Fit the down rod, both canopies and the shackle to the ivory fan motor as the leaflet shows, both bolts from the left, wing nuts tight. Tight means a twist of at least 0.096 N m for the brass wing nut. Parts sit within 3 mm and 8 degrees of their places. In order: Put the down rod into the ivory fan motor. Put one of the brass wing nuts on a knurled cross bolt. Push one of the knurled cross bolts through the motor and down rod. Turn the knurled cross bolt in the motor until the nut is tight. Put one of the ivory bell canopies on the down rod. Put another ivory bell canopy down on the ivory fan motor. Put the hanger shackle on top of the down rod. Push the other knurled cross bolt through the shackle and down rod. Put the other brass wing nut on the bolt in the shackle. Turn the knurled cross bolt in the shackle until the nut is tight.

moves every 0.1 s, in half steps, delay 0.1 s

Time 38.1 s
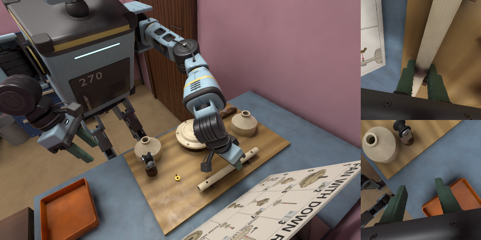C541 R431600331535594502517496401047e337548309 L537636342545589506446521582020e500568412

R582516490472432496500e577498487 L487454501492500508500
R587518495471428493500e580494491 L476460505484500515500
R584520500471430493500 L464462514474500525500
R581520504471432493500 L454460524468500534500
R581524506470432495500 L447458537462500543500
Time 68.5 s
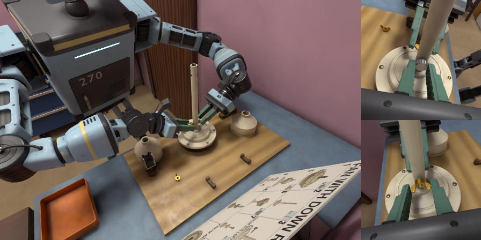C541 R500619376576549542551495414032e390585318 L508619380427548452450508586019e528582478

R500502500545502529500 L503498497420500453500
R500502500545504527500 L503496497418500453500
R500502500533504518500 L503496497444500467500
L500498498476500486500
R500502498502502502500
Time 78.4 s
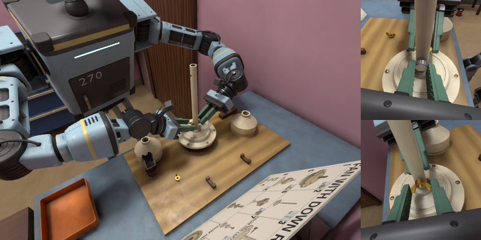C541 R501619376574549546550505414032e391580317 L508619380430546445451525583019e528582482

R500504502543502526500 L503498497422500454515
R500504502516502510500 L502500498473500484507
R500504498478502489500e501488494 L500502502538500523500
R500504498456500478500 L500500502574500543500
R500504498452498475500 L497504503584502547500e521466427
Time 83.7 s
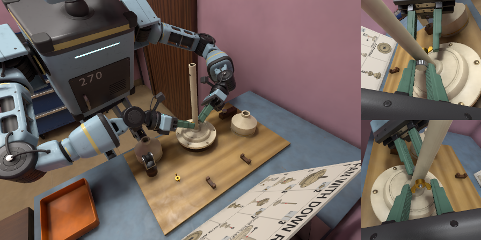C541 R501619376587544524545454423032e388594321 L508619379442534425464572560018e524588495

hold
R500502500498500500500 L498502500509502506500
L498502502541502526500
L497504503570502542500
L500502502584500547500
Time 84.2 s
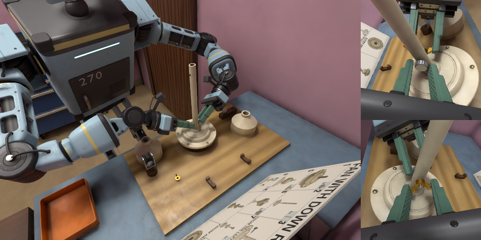C541 R501619376587544524544454423032e388594321 L508619379437540433457554573026e525586492

L497502503588500548500e518468420
L497500503588500548500
L497500503585500550500
L497500503585500550500
L500498502567502538474
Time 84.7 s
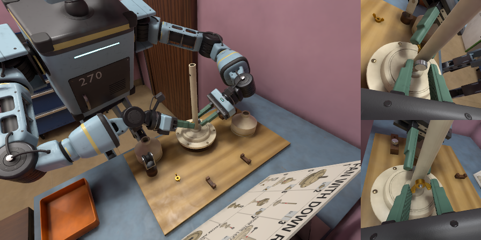C541 R501619376587544524544454423032e388594321 L508619381416545470453466581026e528580471

L500500500509502504500e501494488
L500502500457500474500
L500502500433500460500
L502500498429500459500
L503498497429502459500
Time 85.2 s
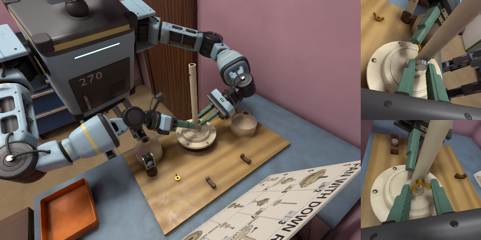C541 R501619376587544524544454423032e388594321 L508619380420548464450481585019e529579471

L503498497429502459500
L502498498429502459500e489514567
L503498497429500459500
L502498498429500459500
L502498498438500464500
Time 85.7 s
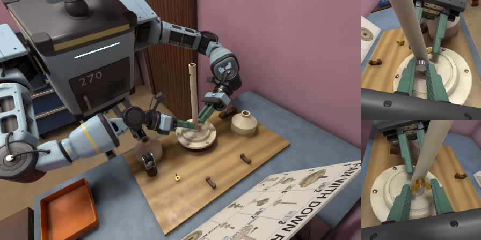C541 R501619376587544524544453423032e388594321 L508619379437541434457552574018e527584488

L502498498466500478500
L500498500488500491500
L500498500
hold
L500498500498502500514
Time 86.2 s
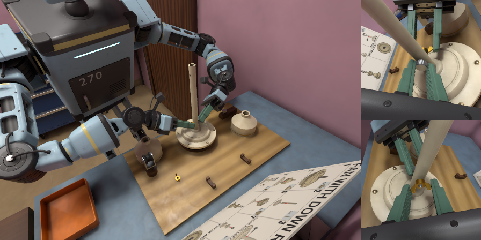C541 R501619376587544524544454423032e388594321 L508619379442534426464572560018e524588494

L500498500498502500507
L500502500500500500500
hold
L500502500511500507500
R500500498 L500502502542502524500
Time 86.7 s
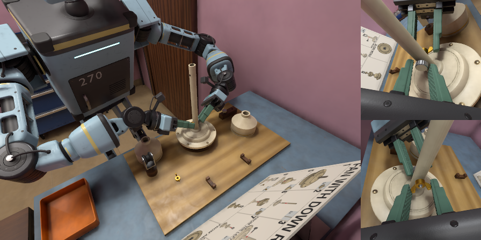C541 R501619376587544524544454423032e388594321 L508619379442534426464571560025e524588494

L499502504571502541500
R502498498 L499502504584500547500e524460432
L497502503586500548500
L499500504586500548500
L497500503587500550500
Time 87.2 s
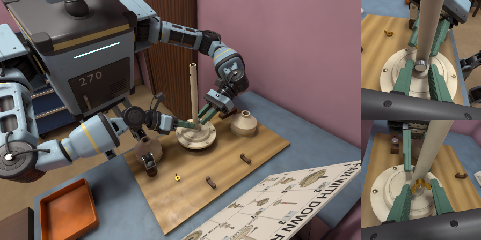C541 R501619376586545524545454423032e388593321 L508619380425548455450503587025e528581480

L497498503587500550500
L498498502567502538474
L500500500509502504500e501494488
L500500500456500476500
L500502500433500462500
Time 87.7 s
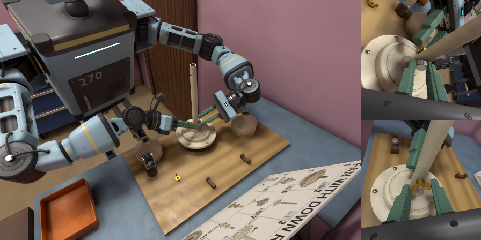C541 R501619376586544524545454424032e388593321 L508619381413543476456454577019e528579462

L502500498427500459500
R500500498 L502498498427502459500
L502498498429502459500e494510570
L502498498429502459500
L503498497429500459500
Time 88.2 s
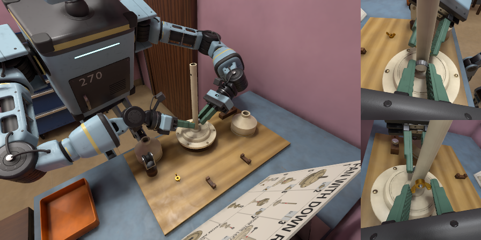C541 R501618376586544524545454424032e388594321 L508619380430547446451524584019e528581482

L503496497429500459500
L502496498438500464500
L502496498464500478500
L502498498488502491500
hold
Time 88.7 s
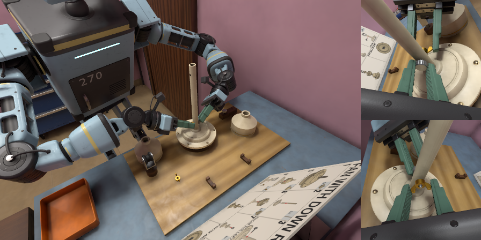C541 R501618376587544524545454423032e388594321 L508619379442534426465571560019e524588494

hold
hold
hold
R500498500509500506500
R500498500516500510500
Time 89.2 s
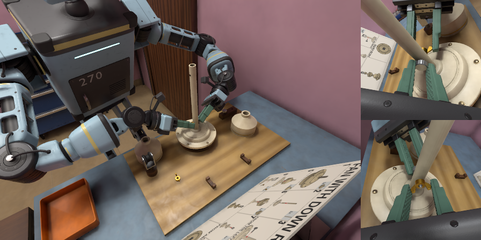C541 R501619376586544524545455423032e388594321 L508619379441534426465572560018e524588494

R500498502520500511500
R500498502520500511500
R500498502520500511500
R500498502520500511500e506476491
R500498502522500511500
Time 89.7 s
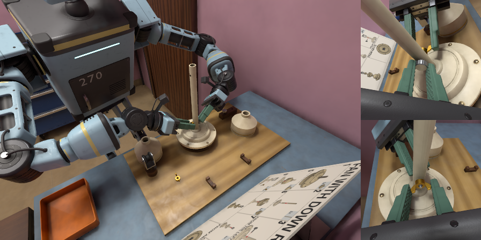C541 R501618376581548532548474416032e389590320 L508619379441533426465572560018e524588494

R500498502522500511500
R500498502520500511500
R500498502520500511500
R500498502520500511500
R500500502520500511500
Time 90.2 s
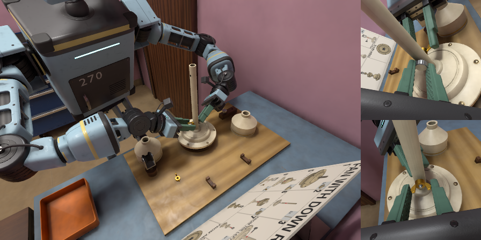C541 R501618376576550542550496413032e390585318 L508619379441533426465572560018e524588494

R500500502520498511500
R500498502520498511500
R499498504520500513500
R499498504520500513500
R499498504522500511500
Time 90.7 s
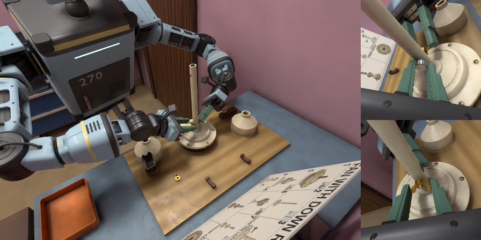C541 R501618376571549551549518415032e391582317 L508618379441533426465572560018e524588494

R499500504522498511500
R499500504520498511500
R499498504520500511500
R499498504520500511500
R499498504522498511500
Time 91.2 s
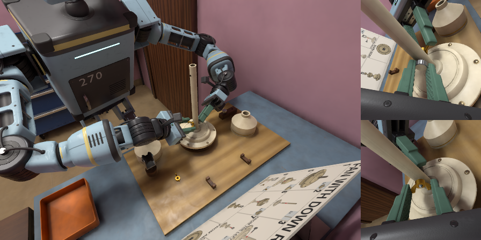C541 R501618376566546559546538420032e391586319 L508618379441533427466572560018e524588494

R499498504522498511500
R499498504520498511500
R499498504513500507500
hold
L500500500500498500500
